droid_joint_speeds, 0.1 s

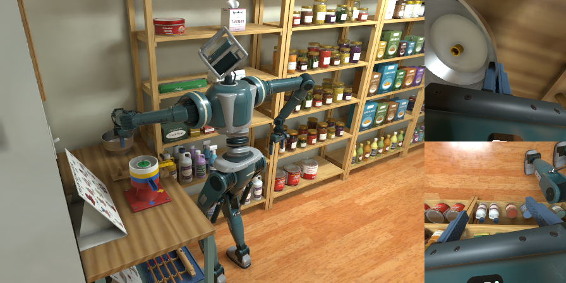R joints 72 129 -147 124 43 -29 17, -4 -449 756, -1 0 -100, 0 100 0, 110. L joints 76 48 -89 70 83 -73 97, 561 351 864, 8 -1 -100, -96 26 -8, 3. Torso joints 418. Base. Camera -1058 1156 1751, 64 -62 -45, -69 -72 0

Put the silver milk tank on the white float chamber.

[0.00, 0.00, 0.00, 0.00, 0.00, 0.00, 0.00, 0.00, 0.00, 0.00, 0.00, 0.00, 0.00, 0.00, 0.00, 1.00, 0.000, 0.000, 0.000, 0.00]
